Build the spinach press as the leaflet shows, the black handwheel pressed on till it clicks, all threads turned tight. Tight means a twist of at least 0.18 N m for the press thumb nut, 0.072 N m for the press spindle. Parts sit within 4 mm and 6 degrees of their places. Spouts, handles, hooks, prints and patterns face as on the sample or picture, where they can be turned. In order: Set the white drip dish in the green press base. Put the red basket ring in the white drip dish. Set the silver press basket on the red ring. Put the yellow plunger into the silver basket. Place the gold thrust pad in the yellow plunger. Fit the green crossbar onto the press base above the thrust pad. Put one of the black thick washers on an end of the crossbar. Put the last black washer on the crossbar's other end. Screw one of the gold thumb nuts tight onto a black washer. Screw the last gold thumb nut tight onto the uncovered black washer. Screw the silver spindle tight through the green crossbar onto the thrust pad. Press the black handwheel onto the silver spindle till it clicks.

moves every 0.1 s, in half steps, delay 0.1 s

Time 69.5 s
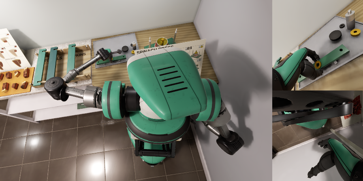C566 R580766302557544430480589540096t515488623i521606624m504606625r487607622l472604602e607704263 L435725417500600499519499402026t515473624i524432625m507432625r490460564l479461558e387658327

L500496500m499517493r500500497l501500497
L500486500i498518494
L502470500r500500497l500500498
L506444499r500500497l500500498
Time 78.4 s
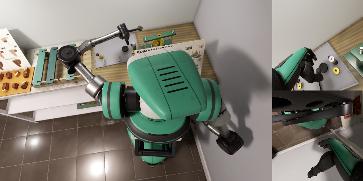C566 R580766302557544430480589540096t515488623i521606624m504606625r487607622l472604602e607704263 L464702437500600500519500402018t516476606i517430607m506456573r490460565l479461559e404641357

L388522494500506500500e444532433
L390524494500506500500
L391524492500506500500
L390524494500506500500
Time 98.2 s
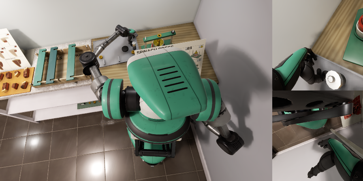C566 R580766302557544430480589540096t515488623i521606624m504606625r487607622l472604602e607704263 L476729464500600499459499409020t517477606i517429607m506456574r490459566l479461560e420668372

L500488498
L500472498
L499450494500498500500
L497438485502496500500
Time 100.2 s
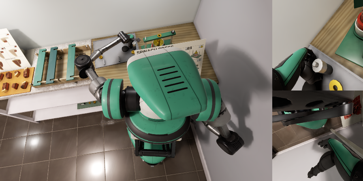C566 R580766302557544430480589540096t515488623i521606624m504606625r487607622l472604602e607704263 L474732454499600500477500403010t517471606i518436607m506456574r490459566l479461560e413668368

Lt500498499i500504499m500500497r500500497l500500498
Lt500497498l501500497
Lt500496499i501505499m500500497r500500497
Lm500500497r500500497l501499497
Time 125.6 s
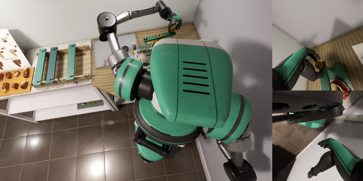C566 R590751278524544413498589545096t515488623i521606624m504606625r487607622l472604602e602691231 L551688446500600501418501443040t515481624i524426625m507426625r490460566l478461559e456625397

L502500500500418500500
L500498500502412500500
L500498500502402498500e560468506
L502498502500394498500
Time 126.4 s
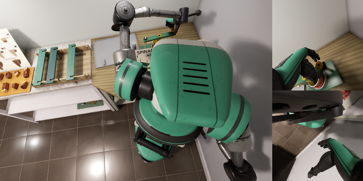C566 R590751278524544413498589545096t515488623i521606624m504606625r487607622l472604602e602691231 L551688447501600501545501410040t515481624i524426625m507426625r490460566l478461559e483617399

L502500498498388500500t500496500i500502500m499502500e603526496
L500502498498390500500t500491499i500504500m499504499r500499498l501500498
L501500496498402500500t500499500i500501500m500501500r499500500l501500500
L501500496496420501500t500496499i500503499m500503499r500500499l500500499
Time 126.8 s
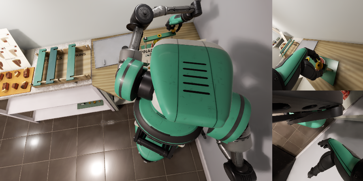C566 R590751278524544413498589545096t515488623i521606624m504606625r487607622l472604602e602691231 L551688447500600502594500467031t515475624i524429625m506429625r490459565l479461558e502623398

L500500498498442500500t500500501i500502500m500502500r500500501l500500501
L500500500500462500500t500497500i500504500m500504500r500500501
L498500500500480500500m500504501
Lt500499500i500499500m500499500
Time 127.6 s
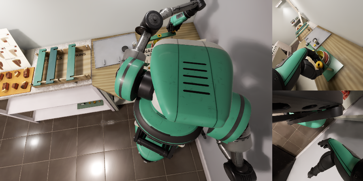C566 R590751278524544413498589545096t515488623i521606624m504606625r487607622l472604602e602691231 L552688446500600501600500498024t515472624i523433625m506433625r490460563l479461557e510629396

L498500500500534500500i500505499m500504499r500500497l501499498
L496500501500556500500l500500498
L496500501502576500500r500500497l500500498
L496500503502594500500r500500497l500500498e420456508
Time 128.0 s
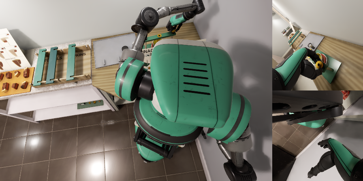C566 R590751278524544413498589545096t515488623i521606624m504606625r487607622l472604602e602691231 L552688446500600501592500460023t515472624i524434625m506434624r490460561l479460555e501623398

L498500502500606500500t500489498l500499498
L498500502500610502500e407468502
L498500502500612502500r500499498l500499498
L498502502500612500500e396492496
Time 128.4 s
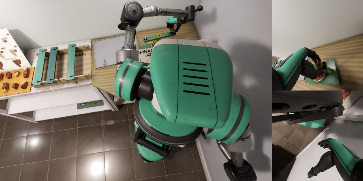C566 R590751277524544413498589545096t515488623i521606624m504606625r487607622l472604602e602691231 L551688446500600501546501411023t515472624i524434625m506434625r490460558l479460553e487617399

L498502502500610500500t501491498i499503499m500502499
L498502502500610500500t501493498i499502499r499499499l500499499
L501502504500606500500t501494498r499498500l500499500e417522490
L501502504500598500500m500502500
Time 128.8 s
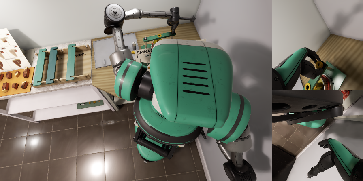C566 R590751278524544413498589545096t515488623i521606624m504606625r487607622l472604602e602691231 L551688446499600501460500408024t515472624i523433625m506434624r490458557l478458551e462619397

L500502502500590500500t500491498i500504499m500503499
L500502502500582498500t500489498r500499499
L500502502500578498500m500504499
L502500502500576500500
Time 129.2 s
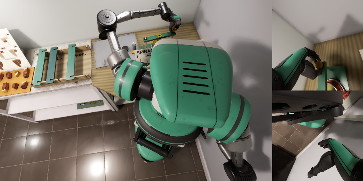C566 R590751278524544413498589545096t515488623i521606624m504606625r487607622l472604602e602691231 L551688446500600501415501448023t515472624i524433625m506434624r490457556l478458551e455626397

L502502502500576500500i499504499l500500499
L502502502498582500500e527538516
L502502502498590500500
L502500500500598500500t500491498m500503499
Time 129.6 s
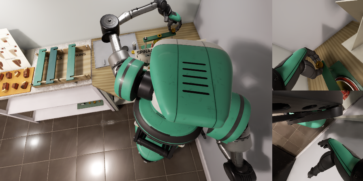C566 R590751278524544414498589545096t515488623i521606624m504606625r487607622l472604602e602692231 L551688447500600501400500503023t515472624i523433625m506434625r490457556l478458551e461634400

L502500500500602500500e591526521
L502502500500594500500t500492498i500504500
L502500498500580500500
L502500498498558500500t499493498i500504499m500502499
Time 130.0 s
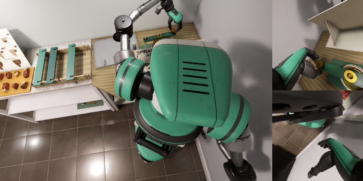C566 R590751278524544413498589545096t515488623i521606624m504606625r487607622l472604602e602691231 L551688447501600502423500563023t516472624i524433626m506434625r490457556l478458551e479639403

L502500498498538502500t499495498i500502499
Lt500498500i500500499m500501500
Lt501500500i500499500m500499500
L499498496500488502500t500501500i500498500m500498500e480490499
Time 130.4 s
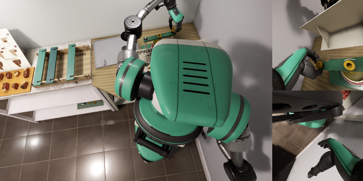C566 R590751278524544413498589545096t515488623i521606624m504606625r487607622l472604602e602691231 L551688447501600501434500575025t515473624i524432625m506434625r490457556l478458551e487639403

L498500498500470502500t500501500i500497501m500497500
L498500498500446500500t500501500i500497500m500497500
L498500498500426500500t500506500i500494500m500493500r500501502l500501501
L498498498500408500500t500508500r500503503l501502504e396482486
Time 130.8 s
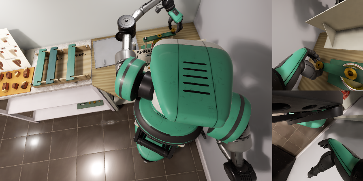C566 R590751278524544413498589545096t515488623i521606624m504606625r487607622l472604602e602691231 L551689447500600501412499548031t515476625i524429625m506430625r490457556l478458551e473638403

L498498498500400500500t500506500m500496501r500503505l501503504
L500500498500402498500m500498501r500501506l501501505e425462477
L502498500502410498500r500500505
L502498500502418500500r500501503l500500502
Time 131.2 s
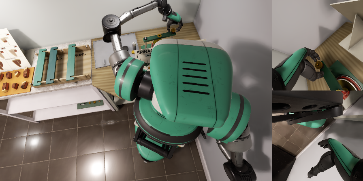C566 R590751278524544413498589545096t515488623i521606624m504606625r487607622l472604602e602691231 L551688447500600501402500481041t515482625i524425625m506425625r490460563l478460556e458630398

L500502498500422500500r500500502l500500502
L500498500500424498500r500500502
L500498500500422498500l501500502e513456492
L502498500500418500500
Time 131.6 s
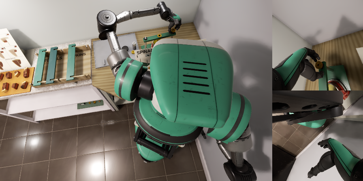C566 R590751278524544413498589545096t515488623i521606624m504606625r487607622l472604602e602691231 L551689446500600501426501432042t515482625i524425625m506425625r490460565l478461558e457622396

L502498502502412500500r500500501
L502498502502402500500l500500501e562468506
L500500502500394500500
L500498500500388500500e597480508
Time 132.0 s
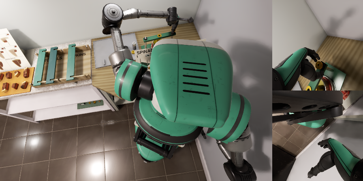C566 R590751278524544413498589545096t515488623i521606624m504606625r487607622l472604602e602691231 L551688446501600501485501401042t515482625i524425625m506425625r490460566l479461560e468616397

L502498500500388500500
L502500500498388500500e606502502
L502500498498388500500t500496500i500503500m500503500
L502500498498388500500i500501500m500502499r500500499
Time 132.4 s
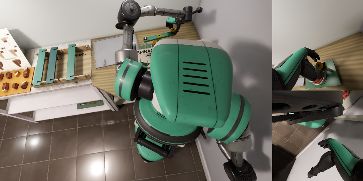C566 R590751278524544413498589545096t515488623i521606624m504606625r487607622l472604602e602691231 L551688447501600502561501421041t515481625i524426625m506426626r490460566l478461560e489616398

L501502496498390500500t500492499i500503500m500504499r500500498l501500498e594536492
L501502496496402501500t500499500i499500500m500501500r500500499l501500500
L502500498498418500500t500496499i500502500m500503500l500500499
L500500498498440500500t500499500i500502500m500501500r500500501l500500501
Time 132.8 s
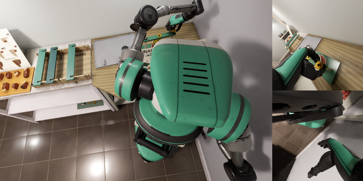C566 R590751278524544413498589545096t515488623i521606624m504606625r487607622l472604602e602691231 L551688447500600501598500480033t515476624i523428625m506429625r490460565l479461559e506624396

L500500498498462500500t500497500i500504500m500504500
L500500500500482498500t500497500i500504500m500504500
L500500500i500504500
L498498500500500500500i500501500m500501500
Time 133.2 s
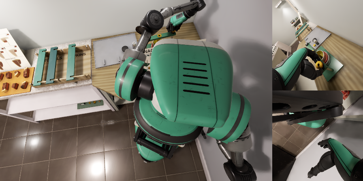C566 R590751278524544413498589545096t515488623i521606624m504606625r487607622l472604602e602691231 L552688447501600501600499498026t515473624i524432625m506433625r490460566l479461560e510628396

Lt500494499i500502499m500502499r500500498l500500498
Lt501490498i499503499m500504499r500500497
L500500500500504500500t500491498m500503499l501500497
L498500500500516500500t500491498i500503500m500504499r500500497
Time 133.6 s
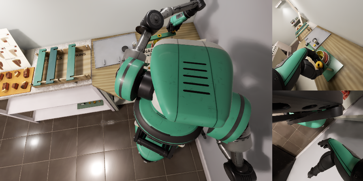C566 R590751278524544413498589545096t515488623i521606624m504606625r487607622l472604602e602691231 L552688447500600501600500497024t515472624i523433625m506434625r490460563l479461557e510627396

L498500500500534500500i500504500r500500497l501499498
L498500500502556500500l501500498e454462506
L498500500502576500500t500491498r500500497l500500498
L498500500500594500500l500500498
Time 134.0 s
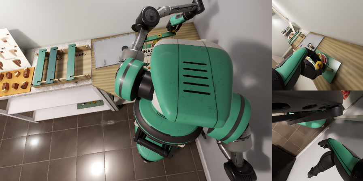C566 R590751278524544413498589545096t515488623i521606624m504606625r487607622l472604602e602691231 L551688446500600501592500460023t515472624i523434625m506434625r490460560l479460555e502621397

L498500500500606502500r500499497l500500498e414460505
L498500502500610502500l500499498
L498500502500610500500t501492498i500502499m500503499r500499498l500499498e400478499
L498500502500610500500t501493498m500502499
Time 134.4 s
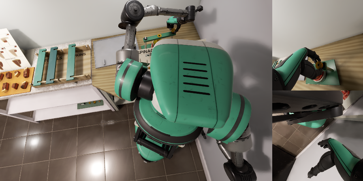C566 R590751277524544413498589545096t515488623i521606624m504606625r487607622l472604602e602691231 L551688446500600501537501407023t515472624i524434625m506434625r490459558l479459552e483614398

L498500502500610500500r499499499l500499499e397502493
L498500502500608500500
L500502502500606500500t500490498i499503499m500503499r500498499
L500502502500598500500i499504499m500504499e434528493
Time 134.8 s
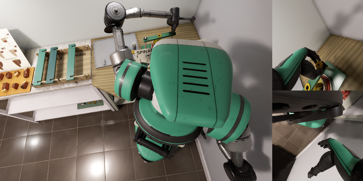C566 R590751278524544413498589545096t515488623i521606624m504606625r487607622l472604602e602691231 L551688446499600501460500408023t516472624i524434625m506434625r490458557l478459551e463617397

L500500502500590498500
L500500502500582498500
L500502502500576500500
L500502502500576500500
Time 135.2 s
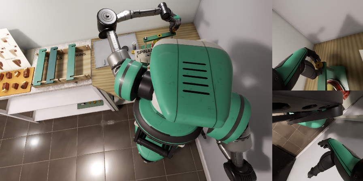C566 R590751278524544413498589545096t515488623i521606624m504606625r487607622l472604602e602691231 L551688446500600501415501447023t516472624i523434625m506434625r490457556l478458551e456624397

L500500502500578500500
L500500500500582500500
L502502500500588500500e546534520
L502502500500598500500
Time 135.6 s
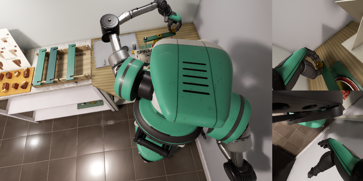C566 R590751278524544413498589545096t515488623i521606624m504606625r487607622l472604602e602691231 L551689447500600501400500503023t516472624i523434625m506434625r490457556l478458551e461633400

L502500500500602500500
L502500500500596500500
L502500500500580500500
L502500498500558500500t499492498e579502500
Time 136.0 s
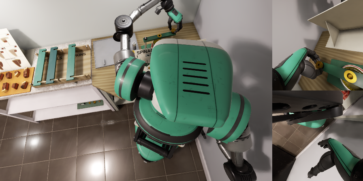C566 R590751278524544413498589545096t515488623i521606624m504606625r487607622l472604602e602691231 L551689447501600501419500559023t516472624i523434625m506434625r490457556l478458551e475638403

L500500498500536502500t499494498i500502499m500502499
L500498498500518502500t500498500i500501500m500501500
L500498500501502504500t501500500i500499500m500499500
L500498500500486502500t501501500i500498500m500498500
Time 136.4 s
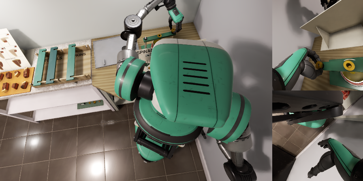C566 R590751278524544413498589545096t515488623i521606624m504606625r487607622l472604602e602691231 L551689447501600500434501575024t516473624i524434625m506434625r490457556l478458551e487638403

L500500498502470502500t500501500i500497500m500497500
L498500498502448500500t500502500i500497500m500497500
L498500498500426500500t500507500i500494500m500494500r500501502l500501501e406486494
L498500500500408500500t500507500
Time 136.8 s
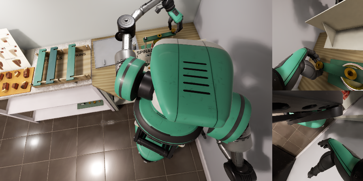C566 R590751278524544413498589545096t515488623i521606624m504606625r487607622l472604602e602691231 L551689447500600501412499548032t516476624i524430625m506430625r490457556l478459551e473637403

L500500500500400500500t499505500m500496500r500502506l501502505
L500498498500402498500r500501504l500501504e427462478
L500498498500410498500i500499501l500501503
L500498498502418498500r500500502l500500502
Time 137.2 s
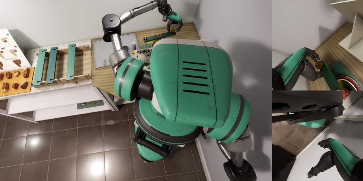C566 R590751278524544413498589545096t515488623i521606624m504606625r487607622l472604602e602691231 L551689447500600501402500481040t515481624i524426625m506426625r490459561l478460556e458630398

L502500500502422500500m500499500
L502498500500424500500r500500502l501500502
L500498500500424500500r500500502
L500500500502418498500l500500502e522472498
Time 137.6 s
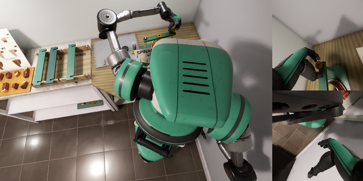C566 R590751278524544413498589545096t515488623i521606624m504606625r487607622l472604602e602691231 L551689446500600501426500433041t515481624i524425626m506425625r490459564l479461558e457621396

L500498502502410498500r499500502
L502498502500402500500l500500501
L502496502500394500500
L502500500500388500500e595480508
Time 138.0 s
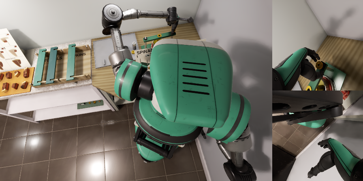C566 R590751278524544413498589545096t515488623i521606624m504606625r487607622l472604602e602691231 L551689446500600501485501401041t515481624i524425626m506425625r490459565l478461559e468617397

L502500500500388500500
L500498500500388500500
L500500498498388500500t500497500i500503500m500503501e608514500
L500500498496388501500t500496499i500503499m500501500
